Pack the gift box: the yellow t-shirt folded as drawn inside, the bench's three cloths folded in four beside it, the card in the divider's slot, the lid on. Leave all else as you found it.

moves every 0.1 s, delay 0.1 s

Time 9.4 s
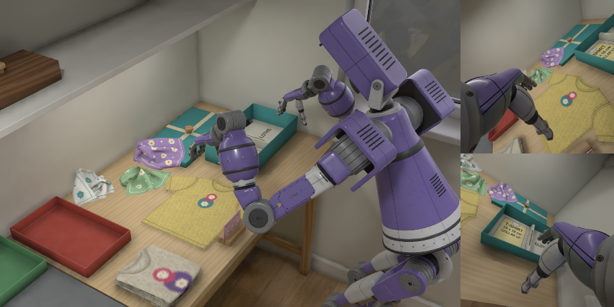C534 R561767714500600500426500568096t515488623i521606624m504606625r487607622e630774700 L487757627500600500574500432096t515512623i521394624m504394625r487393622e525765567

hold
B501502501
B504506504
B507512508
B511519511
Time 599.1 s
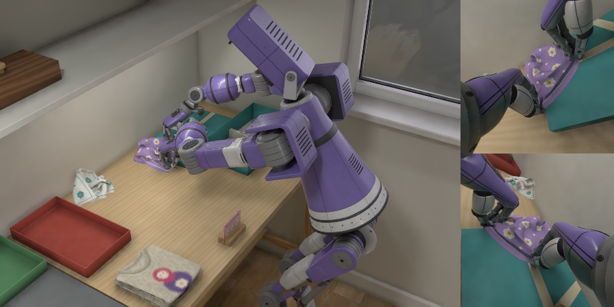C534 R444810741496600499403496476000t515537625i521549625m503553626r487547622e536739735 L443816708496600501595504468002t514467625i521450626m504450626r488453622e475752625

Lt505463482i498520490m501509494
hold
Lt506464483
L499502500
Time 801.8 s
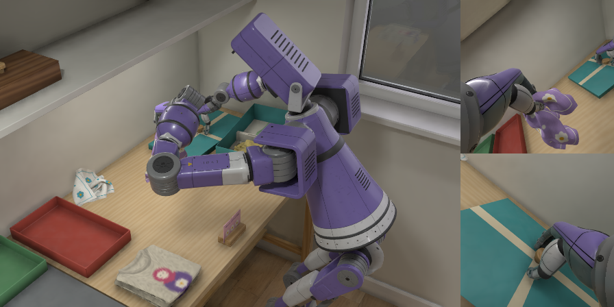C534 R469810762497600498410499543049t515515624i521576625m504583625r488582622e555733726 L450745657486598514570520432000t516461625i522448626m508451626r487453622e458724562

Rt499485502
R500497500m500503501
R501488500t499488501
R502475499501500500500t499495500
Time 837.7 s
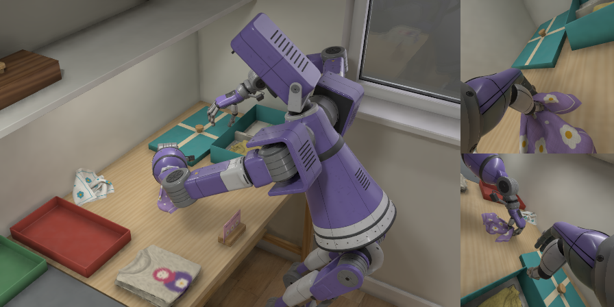C534 R494772713479598497404479483048t515515624i521578625m504578626r488579621e599717731 L448814681500600503517503402000t515461625i522451625m508451626r487453622e466752584

hold
hold
L500499501t504470485i497516492m497510494r500497500
Lt501490495i499499499m496496498r500489501
L500498500t500515500i500479501m497481500r498472502
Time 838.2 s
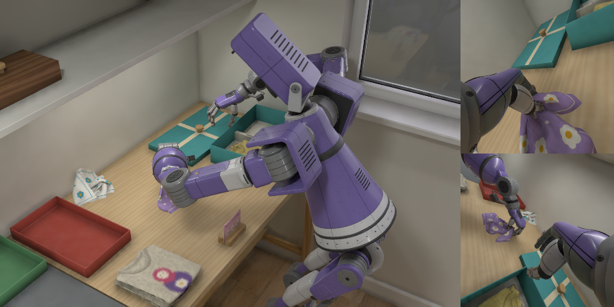C534 R494772713479598497404479483048t515515624i521578625m504578626r488579621e599717731 L448814681499600503518504402000t515461625i522451625m507450626r487452622e466752584

Lt500524501i499475501m499470502r499474500
L500498500t500526501i499479500m499477500r501483499
Lt500513500i499488499m499489499r502492498
L500498500t500503499m499499498
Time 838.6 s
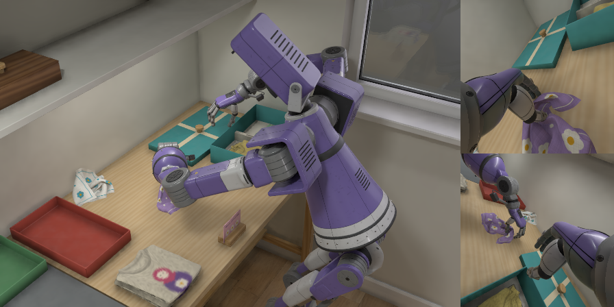C534 R494772713479598497404479483048t515515624i521578625m504578626r488579621e599717731 L448813681499600504518504402044t515483625i521426626m505423626r487425622e466752584

Li500498500r500498500
L500498500
hold
hold
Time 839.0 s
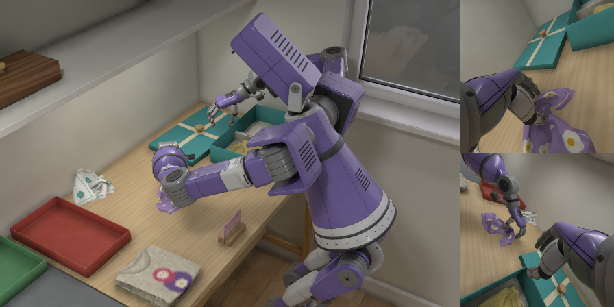C534 R494772713479598497404479483048t515515624i521578625m504578626r488579621e599717731 L448812681499600503518504402046t515484624i521423626m504423625r487422622e466752584

hold
L500490500
L499479499
L498471498500499500500
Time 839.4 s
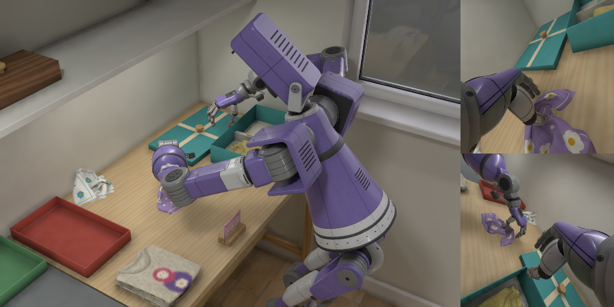C534 R494772713479598497404479483048t515515624i521578625m504578626r488579621e599717731 L448810681499600504518504402046t515484624i521423626m504423625r487422622e466751583

L499470497500497500500
L498470496501492500500
L498475495501487500500
L497478493501485501500
